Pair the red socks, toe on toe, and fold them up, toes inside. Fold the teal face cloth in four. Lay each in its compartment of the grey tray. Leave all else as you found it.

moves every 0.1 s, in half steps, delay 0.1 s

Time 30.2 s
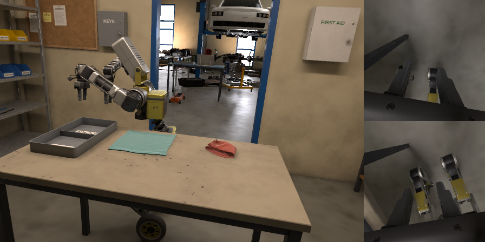C517 R375605667498600493525507597039e386538741 L327605679499600493524507597041e363551620

B500500548
B500500554
B500500559
R501500498 B500500563
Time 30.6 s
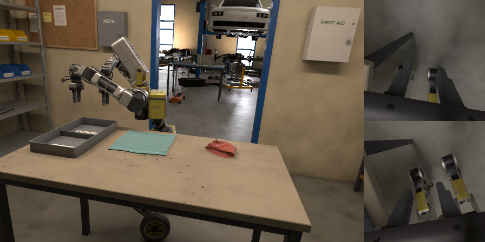C517 R374605657499600493510507599039e373538732 L324605662500600493509507599041e369551609

B500500567
L501500498 B500500570
R500500500500498500500 B500500574
B500500577
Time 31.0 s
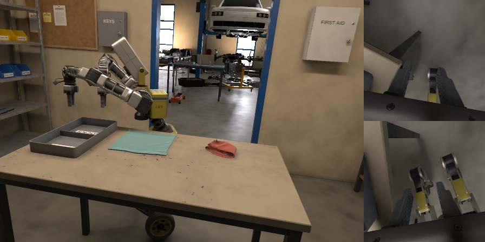C517 R375605642501600493490507599039e359538716 L325605637501600493489507599041e380551594

B500500579
B500500580
B500500582
B499500583
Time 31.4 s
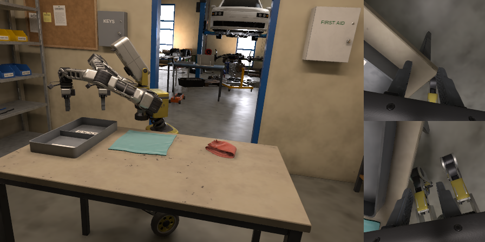C517 R380605626503600493465507593039e347538693 L333605609503600494465507593041e397551581

B499500583
B500500582
L498500499 B500500582
B500500581
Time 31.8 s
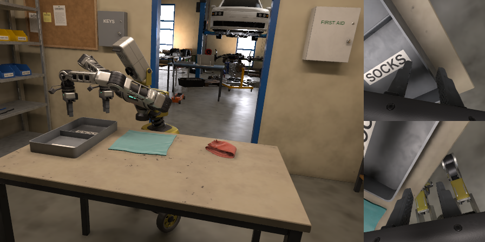C517 R390605611504600494442507581039e340538667 L349605582504600495442507582041e417551571

B500500579
B500500577
B500500575
B500500572
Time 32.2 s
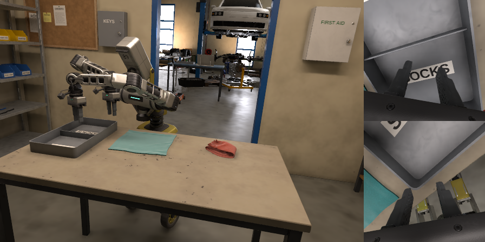C517 R402605599505600495424507565039e340538642 L369605561506600496424507565041e438551567

B499500568
B499500564
B500500559
B500500554
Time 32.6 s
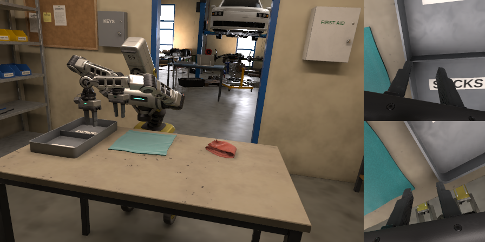C517 R415605592506600497412507547039e345538620 L391605548506600497412507547041e457551568

L499500502 B500500550
B500500545
B500500539
B500500533
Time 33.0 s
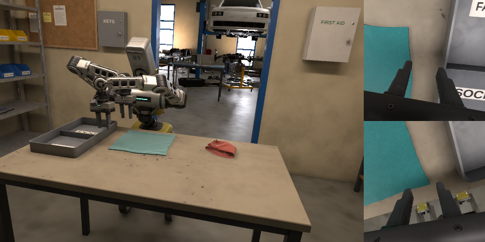C517 R425605588507600498406507533039e352538605 L408605541507600498406507533041e470551572

B500500527
B500500521
B500500515
R497500500500502500500 L497500500 B500500508
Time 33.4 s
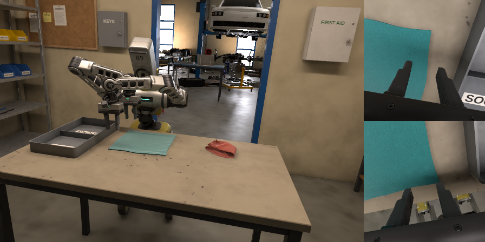C517 R431605587507600498403507524039e357538597 L418605538507600499403507525041e478551574

hold
hold
hold
hold
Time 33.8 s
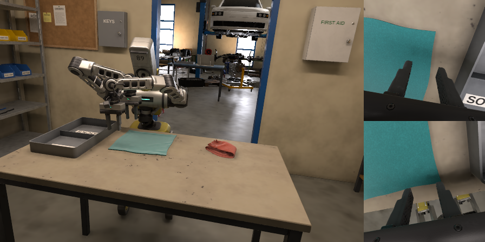C517 R432605587507600498403507524039e357538596 L420605538507600499403507523041e478551575

R491530498500496500500 L498530496500496500500
R485562496500494500500 L493562492500494500500
R482574493500492500500 L493574489500494500500
R481568495500492500500e491526485 L495568491500494500500
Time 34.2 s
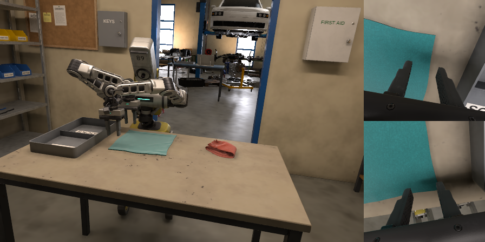C517 R430612586507600499403507522039e356541594 L419612537507600499402507521041e478555573

R484554497500494500500e492518491 L495554493500494500500
R487538497500496500500 L495540493500494500500
R494524498 L498526496
R500516500498498499500 L500516500
